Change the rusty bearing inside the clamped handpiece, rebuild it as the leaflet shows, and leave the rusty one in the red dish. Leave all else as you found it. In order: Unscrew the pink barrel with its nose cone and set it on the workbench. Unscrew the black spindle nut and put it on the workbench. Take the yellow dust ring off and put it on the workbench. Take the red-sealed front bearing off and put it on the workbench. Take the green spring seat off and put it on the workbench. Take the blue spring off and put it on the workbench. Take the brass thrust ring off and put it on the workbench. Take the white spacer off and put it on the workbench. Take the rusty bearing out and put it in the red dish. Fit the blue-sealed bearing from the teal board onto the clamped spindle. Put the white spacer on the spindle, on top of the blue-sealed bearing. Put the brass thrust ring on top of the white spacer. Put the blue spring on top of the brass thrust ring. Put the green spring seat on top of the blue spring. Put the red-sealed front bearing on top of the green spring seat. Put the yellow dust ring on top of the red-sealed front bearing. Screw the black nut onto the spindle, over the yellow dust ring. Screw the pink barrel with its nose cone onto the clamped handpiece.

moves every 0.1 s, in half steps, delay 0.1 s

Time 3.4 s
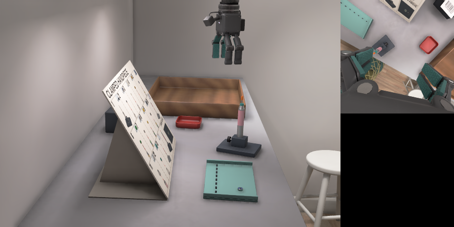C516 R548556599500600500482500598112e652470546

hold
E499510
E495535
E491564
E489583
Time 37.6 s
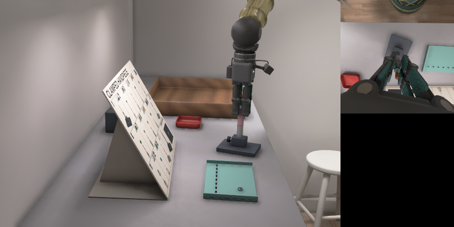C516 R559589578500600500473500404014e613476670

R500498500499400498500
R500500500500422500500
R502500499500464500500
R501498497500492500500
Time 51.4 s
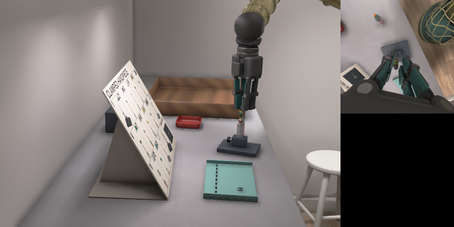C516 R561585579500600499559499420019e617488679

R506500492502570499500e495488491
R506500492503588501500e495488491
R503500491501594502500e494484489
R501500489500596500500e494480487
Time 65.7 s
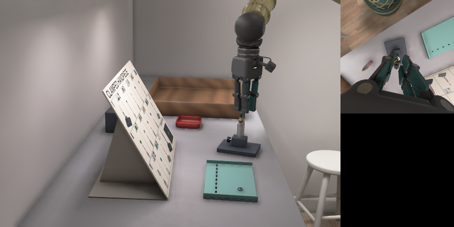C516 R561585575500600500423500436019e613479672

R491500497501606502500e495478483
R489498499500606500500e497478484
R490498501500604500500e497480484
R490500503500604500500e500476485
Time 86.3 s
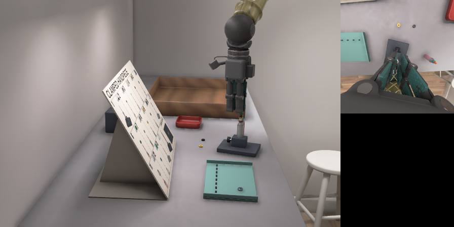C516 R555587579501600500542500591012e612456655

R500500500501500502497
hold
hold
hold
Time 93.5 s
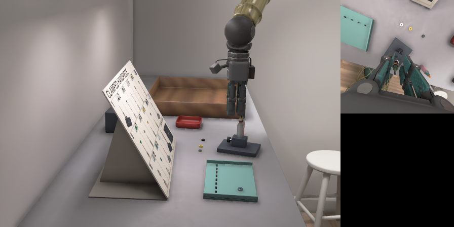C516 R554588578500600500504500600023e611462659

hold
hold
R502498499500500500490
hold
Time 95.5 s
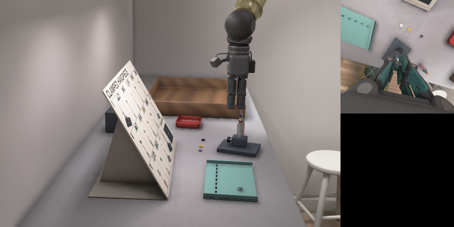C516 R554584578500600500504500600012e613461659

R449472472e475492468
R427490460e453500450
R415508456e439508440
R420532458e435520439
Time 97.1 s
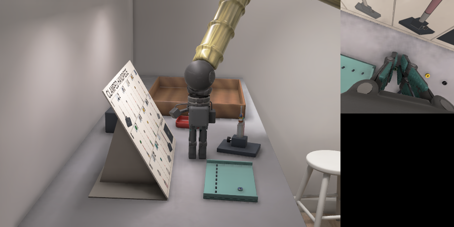C516 R525618562500600500504500600012e581480632

hold
hold
R500500500500500500511
hold
hold
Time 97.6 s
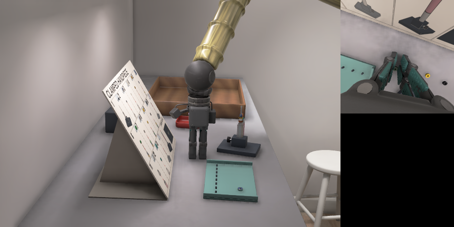C516 R525618563501600500504500600019e581480631

hold
R500488500
R502468499
R502442499e521472514
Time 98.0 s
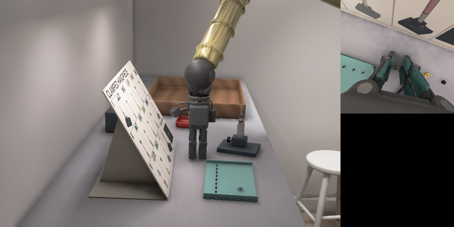C516 R525617563500600500504500600023e581479632

R504422499e528466523
R509412501e535460525
R513410507e540456527
R519410509e543458530
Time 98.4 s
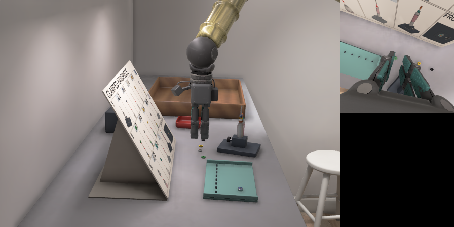C516 R526600563500600500504500600023e588471636

R529412512e549458535
R542424520e553464540
R557438528e557468549
R567458533e559476553
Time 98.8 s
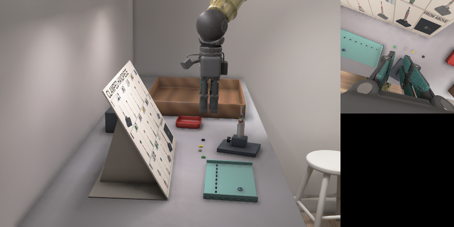C516 R532583566500600500504500600023e599462644

R573480538e556486551
R570496535e549496548
R557502528e537500538
R542506520e526500528
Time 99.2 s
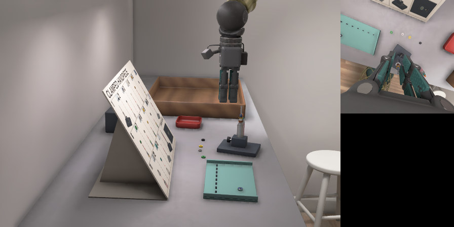C516 R549578575500600499504501600023e611459656

R530508514e514502517
R517508507e506502506
R505506503e500502500
R502504499e497502499
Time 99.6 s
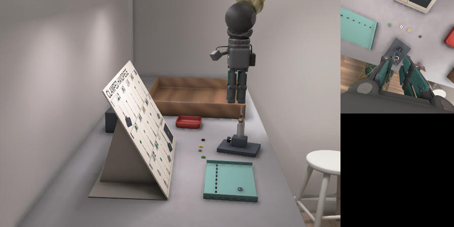C516 R554579577500600499504501600023e615459660

Re497500499
hold
hold
R500516500
R500532500
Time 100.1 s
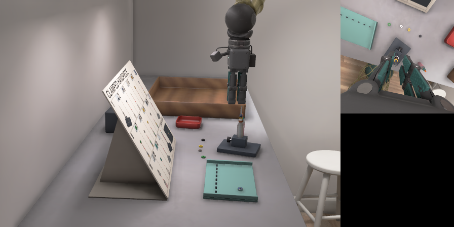C516 R554580577500600500504500600023e615459660

R500540500e481512491
R499538498e481514493
R500530500501500502500e486512494
R502520499e491508497
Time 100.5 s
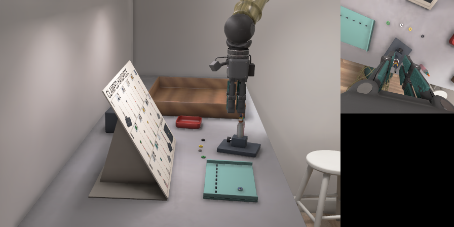C516 R554588577501600500504500600023e611462658

R502512499
hold
hold
R501500497500500500487
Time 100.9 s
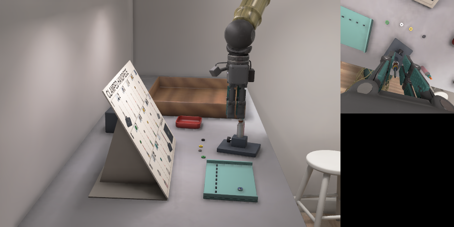C516 R554591578500600500504500600023e610463658

hold
hold
hold
hold
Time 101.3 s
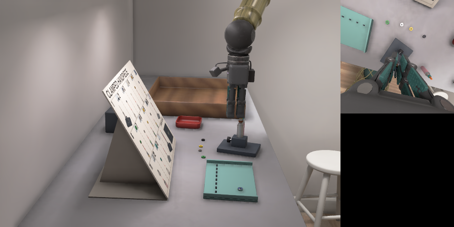C516 R554591577500600500504500600010e609463658

hold
hold
R500500500500500500503
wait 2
R500498500500500500494
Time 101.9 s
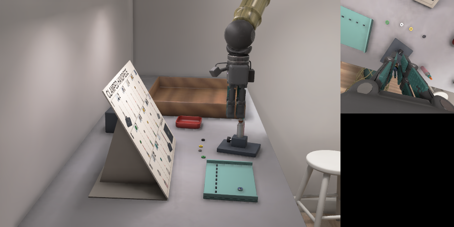C516 R554591578500600500504500600013e609463658

hold
hold
R501500497
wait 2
R502490499
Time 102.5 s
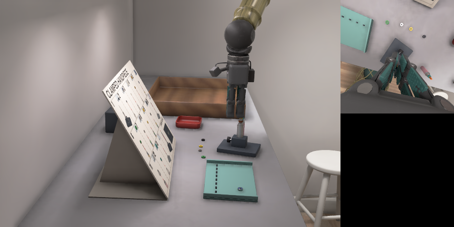C516 R554591578500600500504500600008e610463658

R502482499
R499472498
R499464498e515492508
R501460497e518492509
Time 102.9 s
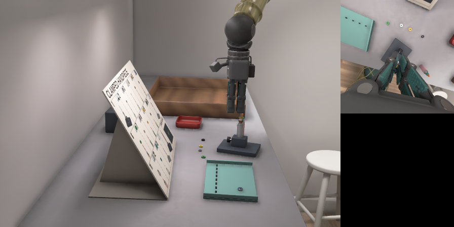C516 R554586578500600500504500600008e611461658

R499460503e519490509
R485468519e519498515
R468476539e518510524
R454488559e514522531
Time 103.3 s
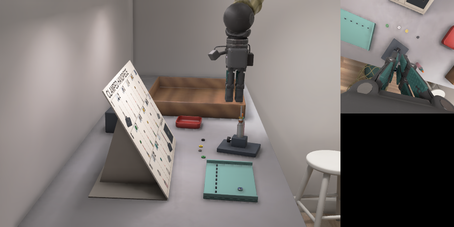C516 R552579580500600500504500600008e616460661

R445500572e510528531
R442514575e504532526
R445528572e495532518
R450546562e485534511
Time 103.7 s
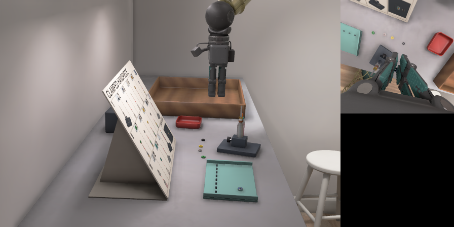C516 R540580596500600499504501600008e618466668

R458564553e477536505
R469580541e473536500
R478588530e467538494
R485590519e463540491
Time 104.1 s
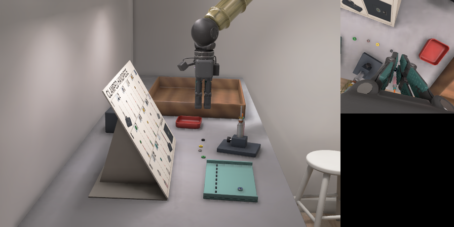C516 R531595607501600500504500600008e614474670

R491588511e465536488
R495576504e469530489
R498562501e473524488
R500544500e481520491
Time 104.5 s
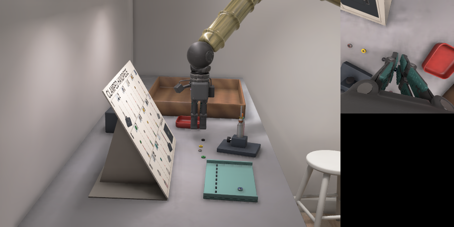C516 R529612609500600500504500600008e606482668

R502528499
R501514497
R501508497
hold
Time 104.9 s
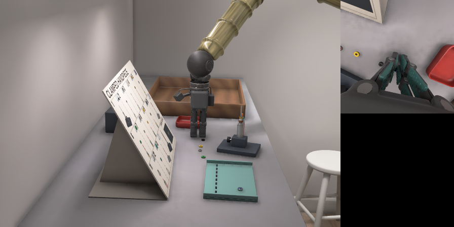C516 R529618609500600500504500600008e603484666

hold
R502500499500500500514
hold
hold
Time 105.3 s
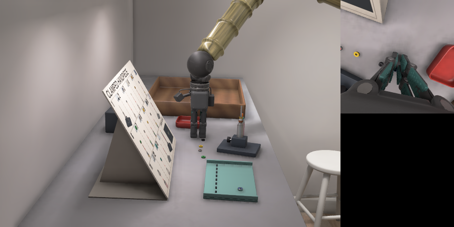C516 R529618610500600500504500600016e603485666

hold
R499488498
R499464498
R503436497e525476511
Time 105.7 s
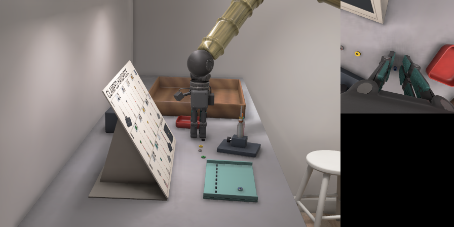C516 R529616609500600500504500600022e604484666

R506414494e535470516
R511406488e535466512
R515404481e536462507
R520408471e532460502
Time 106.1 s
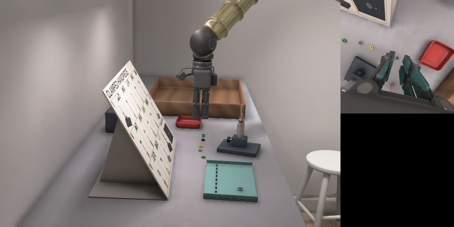C516 R531598608499600500504500600022e611477669

R531414459e526460496
R541428445e520460491
R550446434e512462484
R555466428e503464478
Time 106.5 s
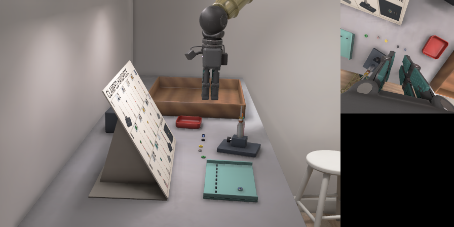C516 R538581598499600500504500600022e618469670

R556482426e495468472
R554494431e491474471
R546500439e489480472
R534504454e489488478
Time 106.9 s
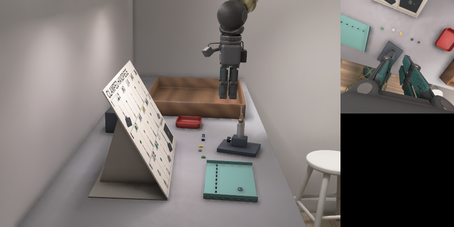C516 R550578583500600500504500600022e617461664

R522508470e489494487
R512510486
R505508494
R501504497
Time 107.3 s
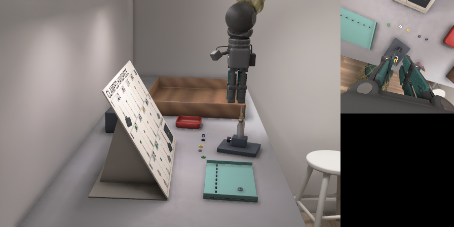C516 R554579578500600500504500600022e615459660

hold
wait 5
R503500501
hold
hold
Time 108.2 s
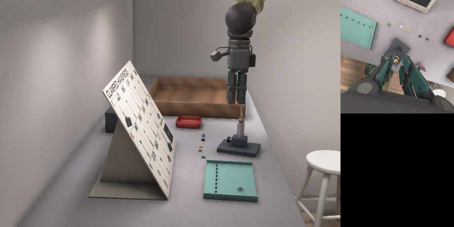C516 R554580578500600500504500600022e615459660

R499498498
hold
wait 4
R502518499
R502536499
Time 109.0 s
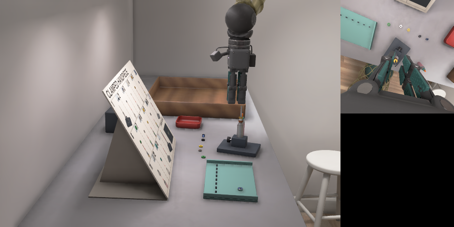C516 R554579578500600500504500600022e615459660

R499544498e478514490
R497542499e479516492
R500534500e483514493
R502524499e488508495
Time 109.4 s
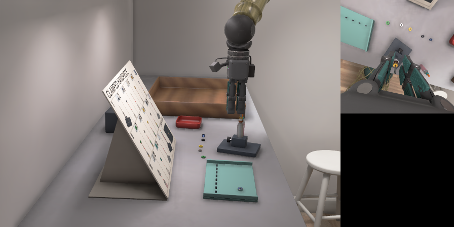C516 R554588578500600500504500600022e611462658

R502514499e493506498
R500506500e497502499
Re500500500
hold
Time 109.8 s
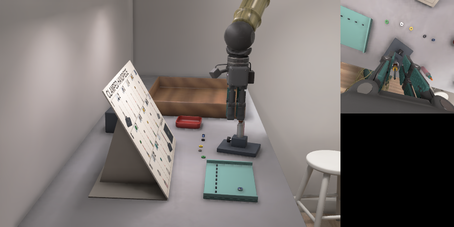C516 R554592578500600500504500600022e609463658

R502500499500500500490
hold
hold
hold
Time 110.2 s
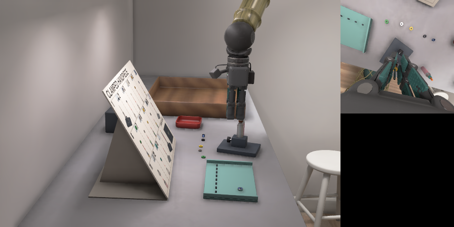C516 R554592578500600500504500600013e609463658

R499498498500500500497
hold
R502498499502500499496
hold
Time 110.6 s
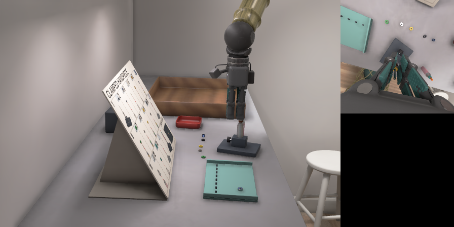C516 R554592578500600500504500600012e609463658

R500500500
hold
hold
R500490500
R502480499
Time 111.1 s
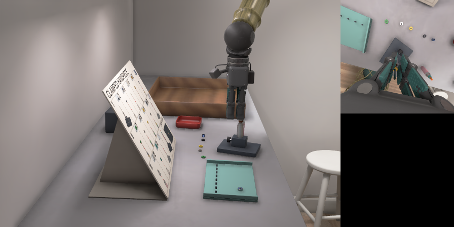C516 R554592578501600500505500600012e609463657

R502466499e516494512
R500458500
R500456500500500500500
R501456502
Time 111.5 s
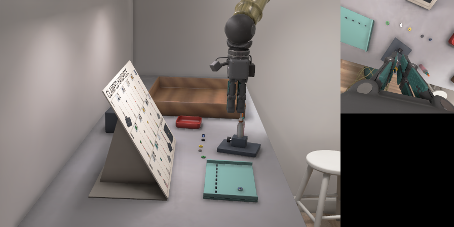C516 R554586578500600500505500600012e612461659

R494464521
R485474545e530512536
R478488568e533528550
R474500584e533532550
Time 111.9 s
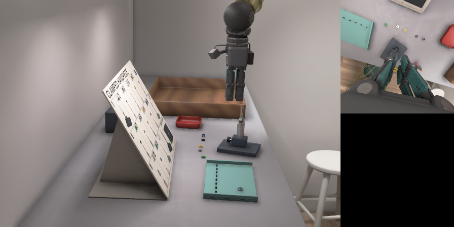C516 R553578583500600500504500600012e618460664

R474516584e527534544
R474532577e518536536
R479554565e502536525
R483572554e490536516
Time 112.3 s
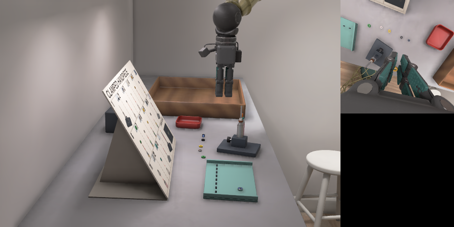C516 R547581600500600500505500600012e624468674

R487582538e478534505
R491586526e473534500
R494586514e469532495
R498582507e468530491
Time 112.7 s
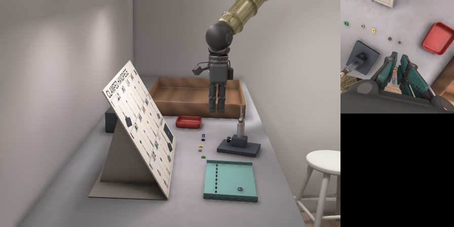C516 R544598610501600500504500600012e620476676

R499570504e472522490
R500556500e477520493
R502540499
R502526499
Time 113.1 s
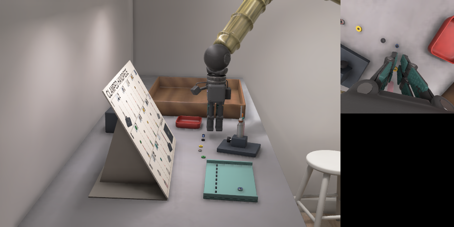C516 R543614611500600500505500600012e614482674

R499514498
R501506497
R501502497
hold
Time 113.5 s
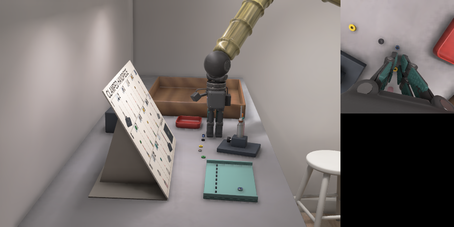C516 R543618611500600500505500600012e612483673

hold
R500500500500500500511
hold
hold
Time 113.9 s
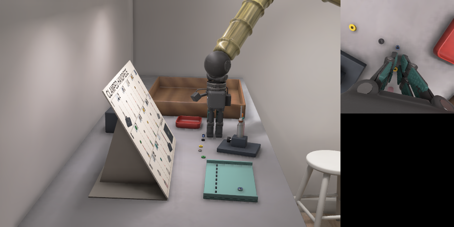C516 R543618611500600500505500600015e612483673

hold
R501488497
R501466497
R501440497e527480512
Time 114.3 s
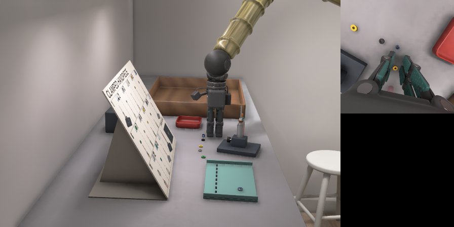C516 R543616611500600500505500600023e612483673

R503420495e534478514
R505410490e535472510
R505408484e533466504
R508408472e527464498
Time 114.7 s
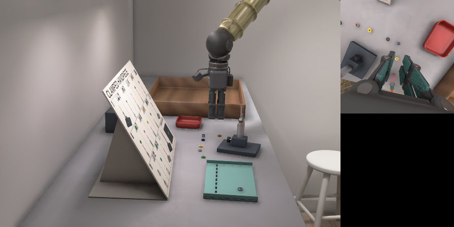C516 R544599610499600500505500600023e620478676

R513412460e518462490
R517424446e509458481
R521440433e495458470
R523460421e484462461
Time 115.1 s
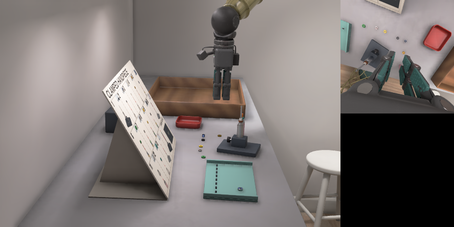C516 R547581600499600500505500600023e624469675

R526480416e473466456
R526496423e470474457
R521500435
R516506451
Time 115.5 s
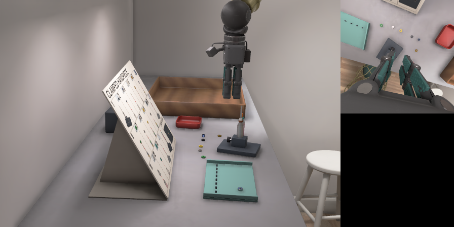C516 R552578584500600501505499600023e619461665

R509508470
R505508484
R502506493
R501504497
